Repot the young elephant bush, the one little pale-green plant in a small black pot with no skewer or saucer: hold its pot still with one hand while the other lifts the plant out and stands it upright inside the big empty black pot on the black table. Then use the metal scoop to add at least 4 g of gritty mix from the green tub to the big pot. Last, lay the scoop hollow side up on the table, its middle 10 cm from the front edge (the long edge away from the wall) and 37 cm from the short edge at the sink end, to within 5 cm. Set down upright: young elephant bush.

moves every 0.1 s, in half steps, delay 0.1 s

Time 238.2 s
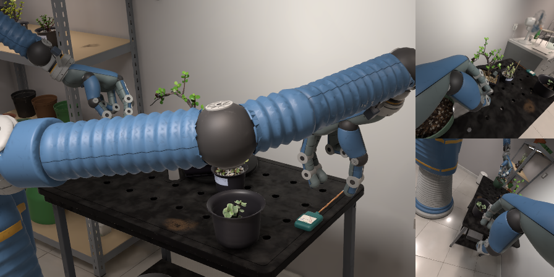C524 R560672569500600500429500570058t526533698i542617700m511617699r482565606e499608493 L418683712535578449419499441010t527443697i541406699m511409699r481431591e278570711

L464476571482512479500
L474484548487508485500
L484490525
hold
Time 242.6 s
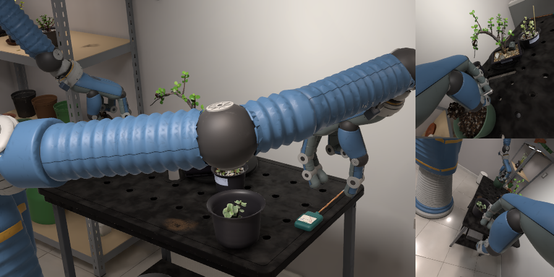C524 R560672568500600500429500570058t526533698i542617700m511617699r482565606e499608493 L409702732503600507412506452010t527443697i541406699m511409699r481431591e313551690

hold
Lt501479493i498511496r500500499
R496496498
hold
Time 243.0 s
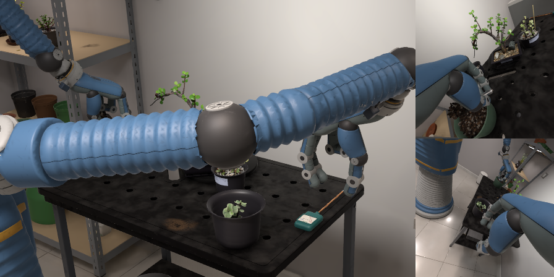C524 R560672569500600500429500570058t526533698i542617700m511617699r482565606e499608493 L409702732503600507412506453010t526443697i541407699m511409699r481431590e313551689

hold
L498496498
hold
hold
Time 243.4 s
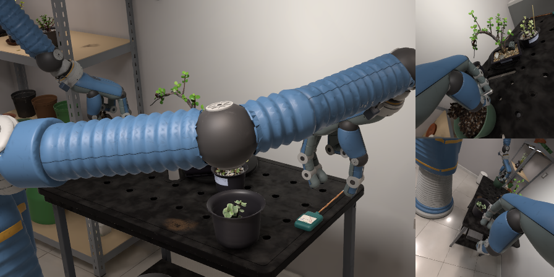C524 R560672569500600500429500570058t526533698i542617700m511617699r482565606e499608493 L409702732503600507412506453010t526443697i541407699m511409699r481431590e313551689

hold
hold
hold
hold
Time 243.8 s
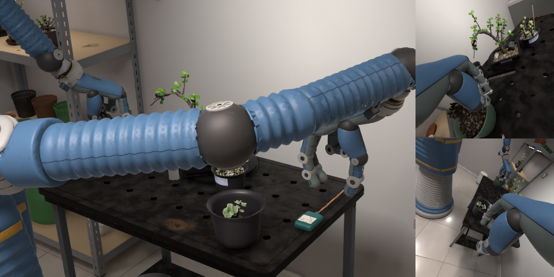C524 R560672569500600500429500570058t526533698i542617700m511617699r482565606e499608493 L409702732503600507412506453010t526443697i541407699m511409699r481431590e314551689

hold
hold
hold
hold
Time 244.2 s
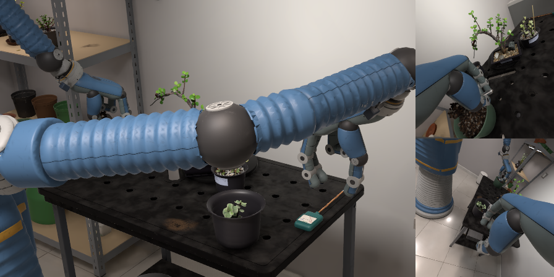C524 R560672569500600500429500570058t526533698i542617700m511617699r482565606e499608493 L409702732503600507412506453010t526443697i541407699m511409699r481431590e314551689

hold
hold
hold
hold
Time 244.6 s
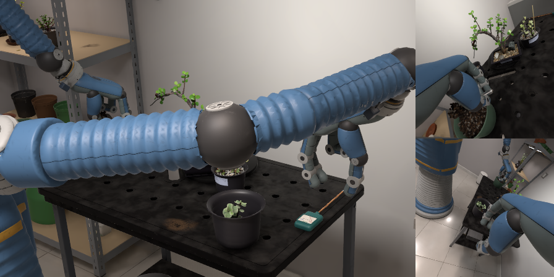C524 R560672569500600500429500570058t526533698i542617700m511617699r482565606e499608493 L409702732503600507412506453010t526443697i541407699m511409699r481431590e314551689

hold
hold
hold
hold
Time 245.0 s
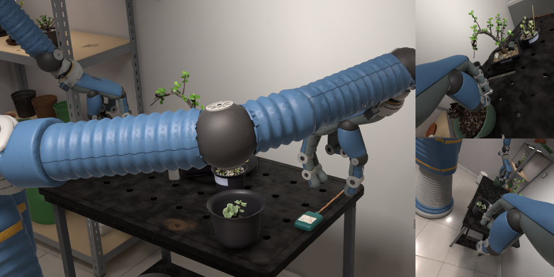C524 R560672569500600500429500570058t526533698i542617700m511617699r482565606e499608493 L409702732503600507412506453010t526443697i541407699m511409699r481431590e314551689

hold
hold
hold
hold
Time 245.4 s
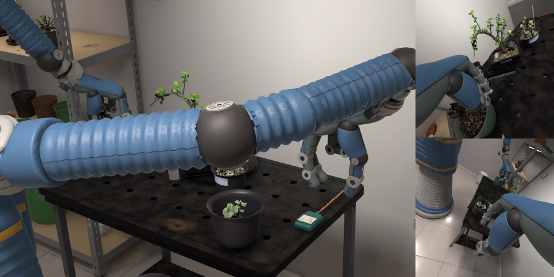C524 R560672569500600500429500570058t526533698i542617700m511617699r482565606e499608493 L409702732503600507412506453010t526443697i541407699m511409699r481431590e314551689

hold
hold
hold
hold
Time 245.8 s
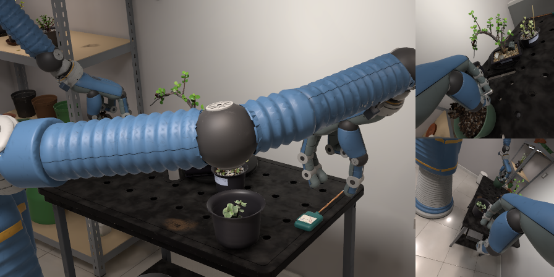C524 R560672569500600500429500570058t526533698i542617700m511617699r482565606e499608493 L409702732503600507412506453010t526443697i541407699m511409699r481431590e314551689

hold
hold
hold
hold
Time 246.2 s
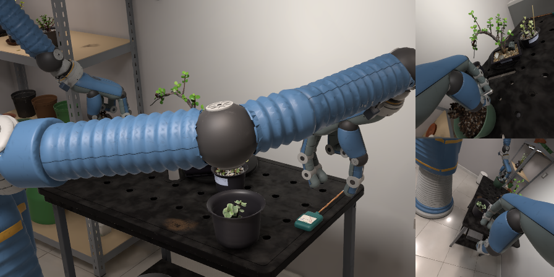C524 R560672569500600500429500570058t526533698i542617700m511617699r482565606e499608493 L409702732503600507412506453010t526443697i541407699m511409699r481431590e314551689

L503496488
L512496475500502502500
L522494454502504502500
L533494437e553494467
